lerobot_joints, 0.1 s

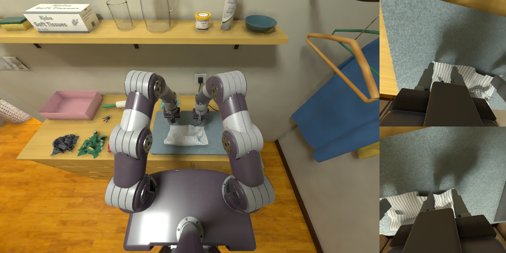R joints -16 52 -4 100 0 32 16, 487 -66 959, 0 0 -100, 0 -100 0, 44. L joints -11 47 4 95 1 33 10, 494 106 960, 0 -1 -100, -1 -100 1, 44. Torso joints 792. Base. Head 0 57. Camera 14 0 1654, 54 0 -84, 0 -100 0
{"right_j1.pos": -16.2, "right_j2.pos": 52.2, "right_j3.pos": -4.3, "right_j4.pos": 99.5, "right_j5.pos": -0.4, "right_j6.pos": 32.4, "right_j7.pos": 16.5, "right_grip.pos": 47, "left_j1.pos": -10.7, "left_j2.pos": 47.5, "left_j3.pos": 4.3, "left_j4.pos": 95.4, "left_j5.pos": 0.5, "left_j6.pos": 32.5, "left_j7.pos": 9.8, "left_grip.pos": 47, "t1.pos": 791.7, "forward.pos": 0.0, "left.pos": 0.0, "turn_left.pos": 0.0, "pan.pos": 0.1, "tilt.pos": 57.3}

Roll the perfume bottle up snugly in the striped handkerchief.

{"right_j1.pos": -16.2, "right_j2.pos": 51.2, "right_j3.pos": -4.6, "right_j4.pos": 99.9, "right_j5.pos": -0.4, "right_j6.pos": 33.3, "right_j7.pos": 16.4, "right_grip.pos": 47, "left_j1.pos": -10.7, "left_j2.pos": 46.4, "left_j3.pos": 4.1, "left_j4.pos": 95.9, "left_j5.pos": 0.5, "left_j6.pos": 33.4, "left_j7.pos": 9.8, "left_grip.pos": 47, "t1.pos": 777.3, "forward.pos": 0.1, "left.pos": -0.2, "turn_left.pos": 0.0, "pan.pos": 0.1, "tilt.pos": 57.3}
